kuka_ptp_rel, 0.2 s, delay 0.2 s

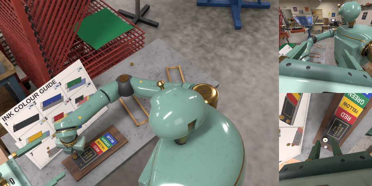R joints 90 -2 -90 72 -133 106 112, 488 67 75, 2 -1 -100, -94 -33 -2, 32. L joints 73 60 -34 96 -50 106 -102, 387 229 439, -35 -93 -7, -90 36 -23, 110. Torso joints 313. Base. Camera 8 410 1201, 27 -53 -80, -89 -45 0

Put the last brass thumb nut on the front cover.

R: PTP_REL {A1 1.05, A2 8.39, A3 -1.78, A4 9.80, A5 -0.77, A6 -1.56, A7 -3.87}
R: GRIP(34.7)
L: PTP_REL {A1 -0.06, A2 0.08, A3 0.05, A4 0.02, A5 0.04, A6 0.05, A7 -0.07}
